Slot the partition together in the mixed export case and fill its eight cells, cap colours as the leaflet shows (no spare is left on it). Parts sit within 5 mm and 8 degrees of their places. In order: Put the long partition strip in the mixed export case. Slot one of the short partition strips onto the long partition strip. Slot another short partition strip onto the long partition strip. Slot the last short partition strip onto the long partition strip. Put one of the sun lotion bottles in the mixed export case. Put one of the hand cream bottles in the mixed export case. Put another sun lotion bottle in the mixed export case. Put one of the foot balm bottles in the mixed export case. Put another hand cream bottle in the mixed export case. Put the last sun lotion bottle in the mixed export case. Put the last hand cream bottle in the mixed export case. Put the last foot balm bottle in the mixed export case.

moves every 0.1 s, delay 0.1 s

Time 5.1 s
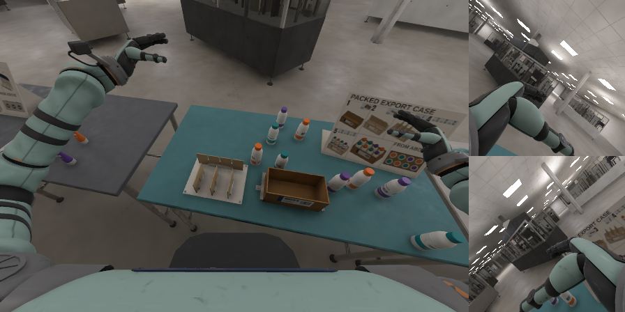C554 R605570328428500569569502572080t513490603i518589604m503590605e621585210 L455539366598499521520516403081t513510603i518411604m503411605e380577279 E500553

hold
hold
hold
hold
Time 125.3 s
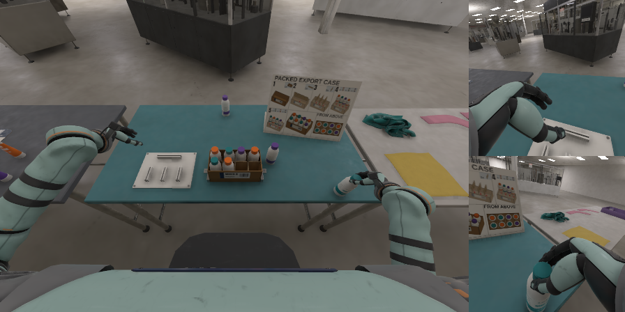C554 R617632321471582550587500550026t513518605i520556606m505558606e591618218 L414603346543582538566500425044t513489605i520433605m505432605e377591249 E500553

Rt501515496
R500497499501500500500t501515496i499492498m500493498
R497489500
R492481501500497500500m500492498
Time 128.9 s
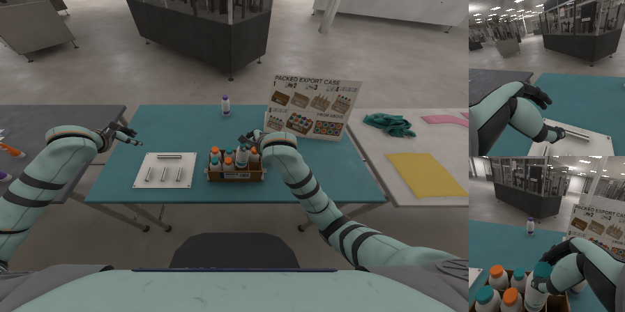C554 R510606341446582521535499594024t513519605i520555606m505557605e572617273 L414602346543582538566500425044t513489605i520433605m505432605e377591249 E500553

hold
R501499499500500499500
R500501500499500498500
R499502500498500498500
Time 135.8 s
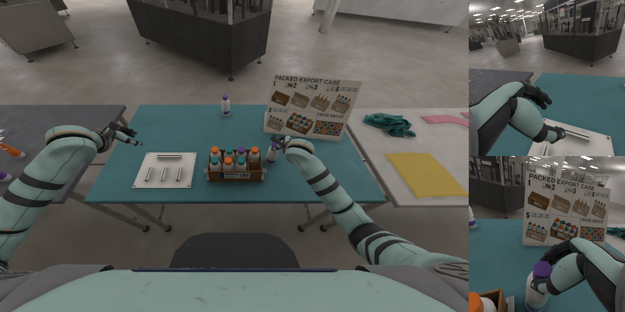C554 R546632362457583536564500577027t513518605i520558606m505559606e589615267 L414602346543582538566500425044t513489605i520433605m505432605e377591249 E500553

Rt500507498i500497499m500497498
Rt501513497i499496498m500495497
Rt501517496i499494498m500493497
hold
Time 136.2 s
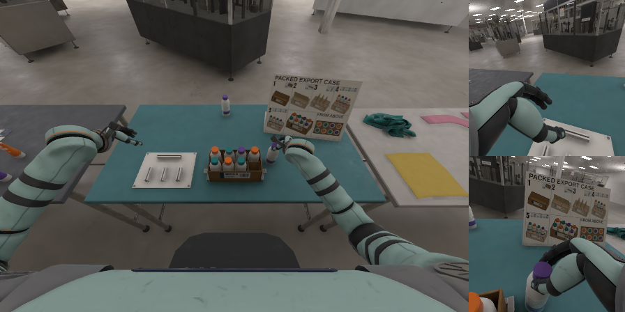C554 R546632362457583536564500577025t513519604i520556605m505558605e589615266 L414602346543582538566500425044t513489605i520433605m505432605e377591249 E500553

R500490498
R499481497t501514497
R496471494500497500500
R492462491500494500500e503494509
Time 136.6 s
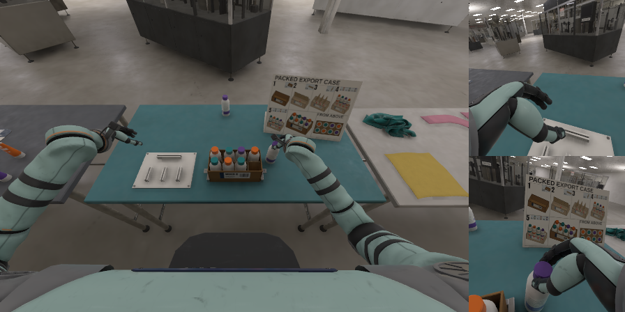C554 R546627361457583536564500577025t513520604i520556605m506558605e588614268 L414602346543582538566500425044t513489605i520433605m505432605e377591248 E500553

R489457488500492501500e502493512
R487454487500491501500e499493514
R487454486500491500500e496493517
R486455486500491500500e494492519
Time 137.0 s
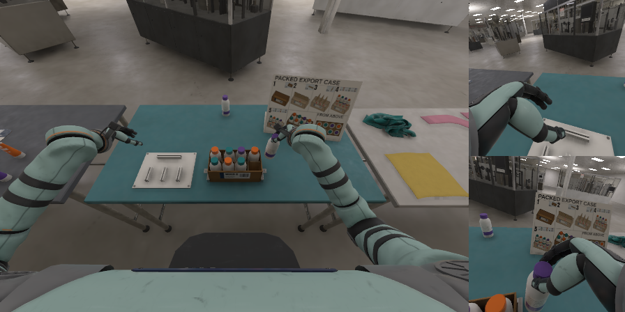C554 R541611357453582531555500583025t513520604i520556605m506558605e589612272 L414603346543582538566500425044t513489605i520433605m505432605e377591248 E500553

R482460482500491500500e491493518
R477467478500490500500e489495515
R472484474500490500500e489501506
R471502472500491501500
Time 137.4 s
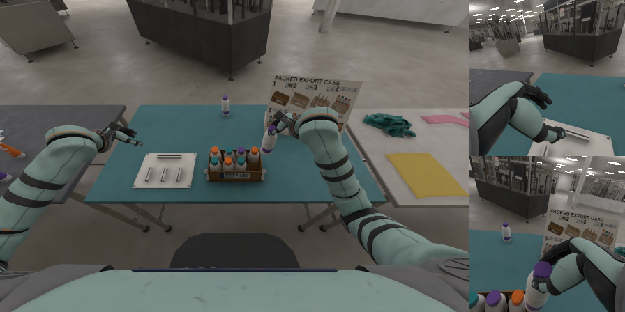C554 R531594348449582524542500591025t513520604i520556605m506558605e584610279 L414603346543582538566500425044t513489605i520433605m505432605e377591248 E500553

R480518480500494501500
R491527489
R498524495500499500500
R501515498500499500500
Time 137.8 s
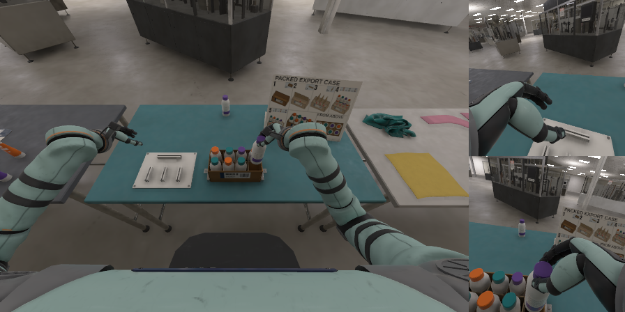C554 R524603341447582521535500594025t513520604i520556605m506558605e584614272 L414603346543582538566500425044t513489605i520433605m505432605e378591249 E500553

R502507500
hold
hold
hold
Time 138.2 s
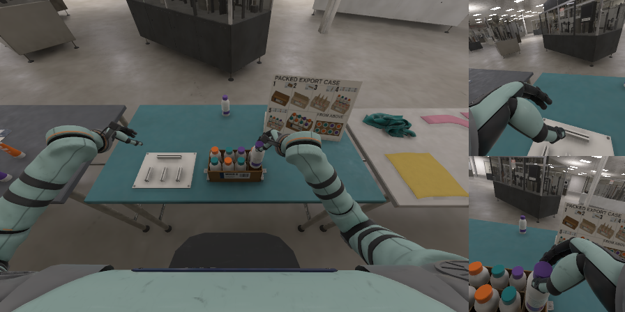C554 R524606341447582520535500594025t513520604i520556605m506558605e585614270 L414603346543582538566500425044t513489605i520433605m505432605e377591248 E500553

Rt503514497
R501498498
R500500498499500499500
R499502499
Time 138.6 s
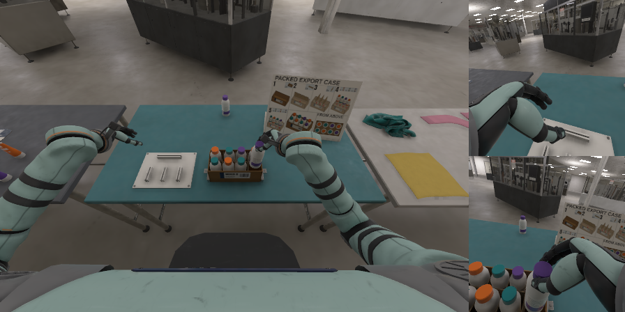C554 R524606341447582520535500594025t514520605i520557605m506558605e585615271 L414603346543582538566500425044t513489605i520433605m505432605e377591249 E500553

R499503499499500499500
R499504499
R500504499
R501503499
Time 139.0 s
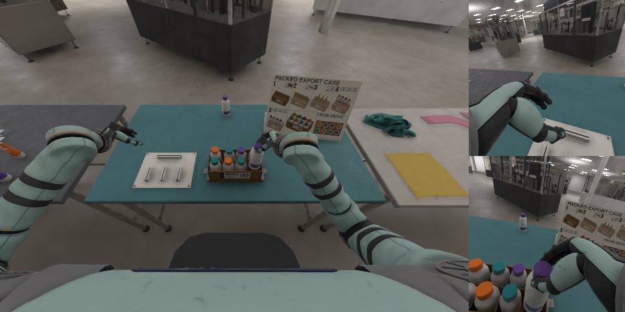C554 R523609341448583519535501594025t514520605i520557605m506558605e584615270 L414603346543582538566500425044t513489605i520433605m505432605e377591249 E500553

R502503499
R502504498t500514496i499493498
R501504498
R501504499
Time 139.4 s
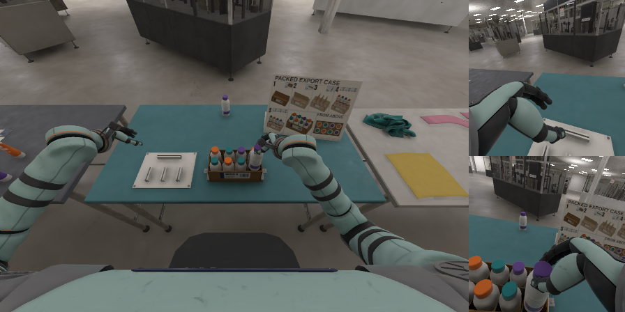C554 R523611341448583519535501594025t514520605i520557605m506558605e585615269 L414603346543582538566500425044t513489605i520433605m505432605e377591249 E500553

R501502499
R501500499
hold
hold
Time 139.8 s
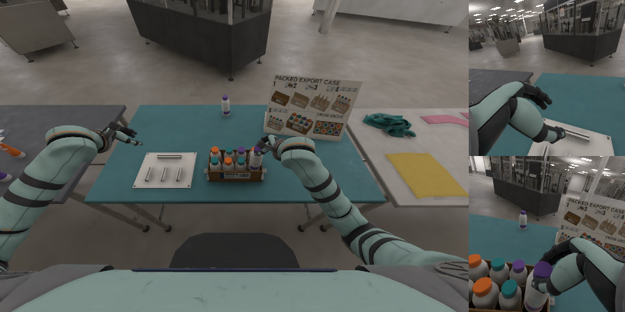C554 R523612341448583519535501594025t513520604i520556605m506558605e585615268 L414603346543582538566500425044t513489605i520433605m505432605e377591249 E500553

R501499499
R501505499
R501512498
R501519498e507501491
R501524499e508501490
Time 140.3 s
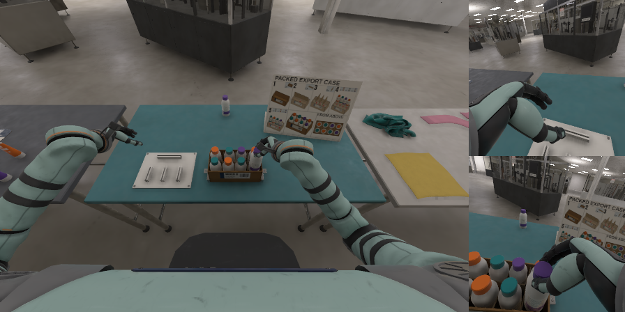C554 R523617341448583519535501594024t513520604i520556605m506558605e587616266 L414603346543582538566500425044t513489605i520433605m505432605e377591249 E500553

R502526499500500499500e506502489
R502525498e505503490
R501518499
R501512499t502511498i499495499m499495499
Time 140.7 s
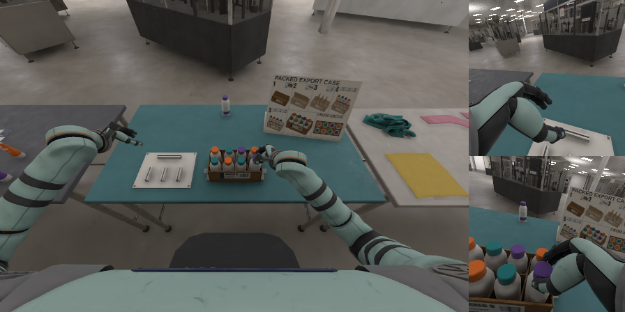C554 R523627341449584519535500594024t513520604i520556605m506558605e588617262 L414603346543582538566500425044t513489605i520433605m505432605e377591249 E500553

R501505499t501504500i500498500m500498500
Rt500499500i500501500m500501500
R501498498t500499500i500501500
Rt500498500i500502500m500502500
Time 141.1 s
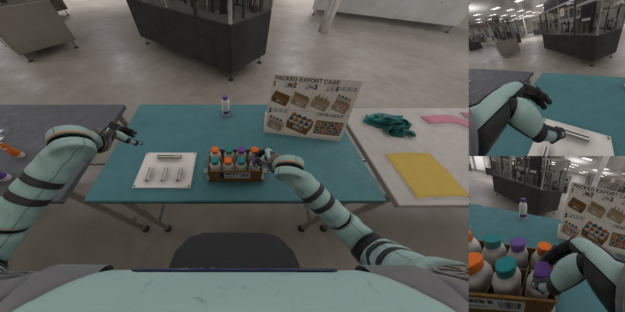C554 R523631341449584519535500594027t513518605i520557606m505559606e589617261 L414602346543582538566500425044t513489605i520433605m505432605e377591249 E500553

Rt500498500i500502500m500503500
Rt500495500i500507500m500506500
hold
Rt500497500
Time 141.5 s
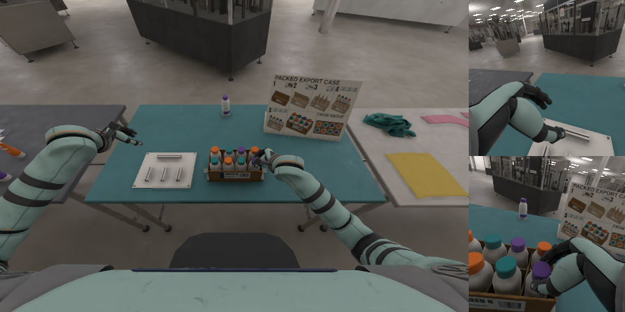C554 R523630341449584519535500594035t513515605i520562606m505563606e589617261 L414602346543582538566500425044t513489605i520433605m505432605e377591249 E500553

hold
hold
hold
R502489499
R505479498t500498500i500502500m500502500
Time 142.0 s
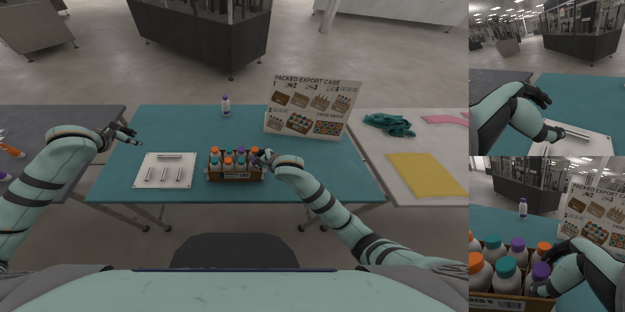C554 R523630341449584519535500594039t513513605i520565606m506566606e589617262 L414602346543582538566500425044t513489605i520433605m505432605e377591249 E500553

R516473494t500495500i500506500m500505500
R529471490
R539474487e531487489
R545479486e538483483
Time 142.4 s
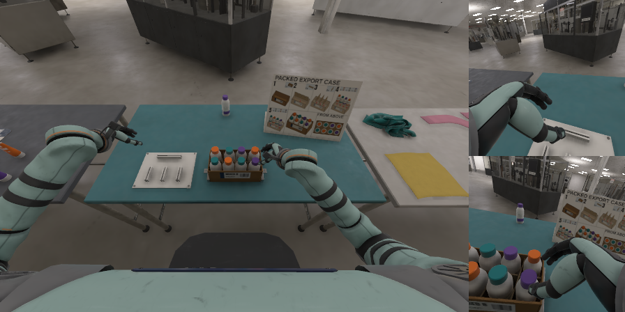C554 R532619338449584519535500594048t513509605i520570606m506570606e597613259 L414602346543582538566500425044t513489605i520433605m505432605e378591249 E500553

R545482486
R541484487
R530488490
R518492494
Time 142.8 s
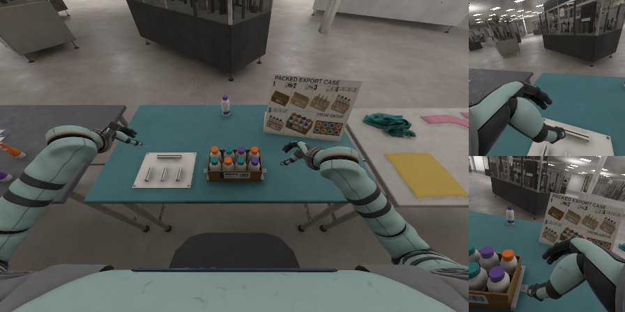C554 R550612333449584519535500594049t513508605i520571606m506570606e610606251 L414602346543582538566500425044t513489605i520433605m505432605e377591249 E500553

R508496498
R502498499
hold
hold
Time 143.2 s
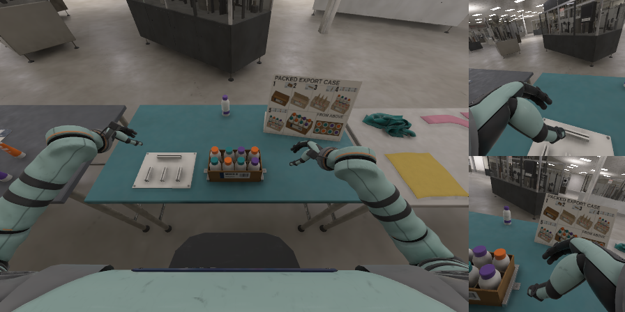C554 R553611332449584519535500594049t513508605i520571606m506570606e612605250 L414603346543582538566500425044t513489605i520433605m505432605e377591249 E500553

hold
hold
hold
hold
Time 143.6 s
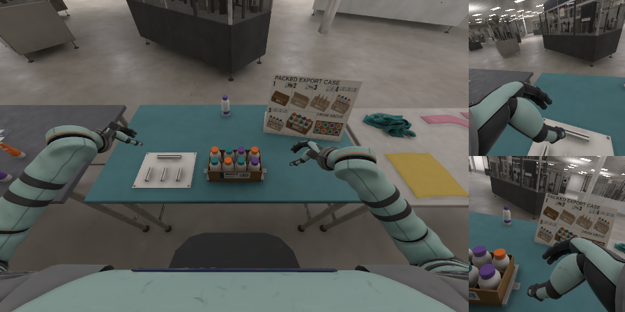C554 R553611332449584519535500594049t513508605i520571606m506570606e612605250 L414602346543582538566500425044t513489605i520433605m505432605e377591249 E500553

hold
hold
hold
hold
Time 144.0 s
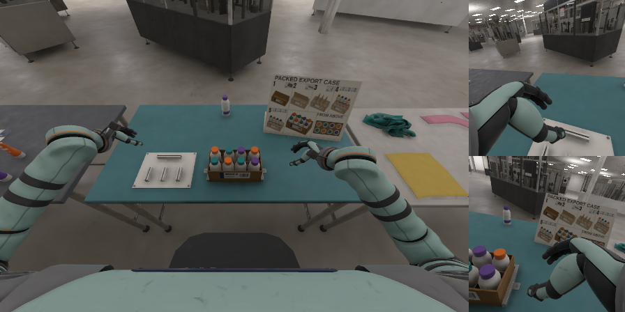C554 R553611332449584519535500594049t513508605i520571606m506570606e612605250 L414602346543582538566500425044t513489605i520433605m505432605e377591249 E500553

done
